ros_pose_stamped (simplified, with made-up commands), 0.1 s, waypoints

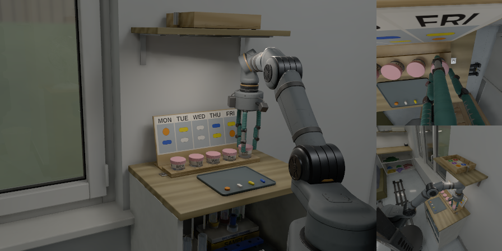R 319 -541 856, 0 0 -100, -11 -99 0, 49. Base. Camera 183 742 1253, 26 -93 -25, -96 -27 2
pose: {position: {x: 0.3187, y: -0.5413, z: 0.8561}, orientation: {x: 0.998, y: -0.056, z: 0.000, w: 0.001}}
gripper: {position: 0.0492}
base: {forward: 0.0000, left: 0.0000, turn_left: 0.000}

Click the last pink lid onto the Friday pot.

pose: {position: {x: 0.3187, y: -0.5413, z: 0.8478}, orientation: {x: 0.998, y: -0.056, z: 0.000, w: 0.000}}
gripper: {position: 0.0404}
base: {forward: -0.0003, left: -0.0003, turn_left: 0.001}
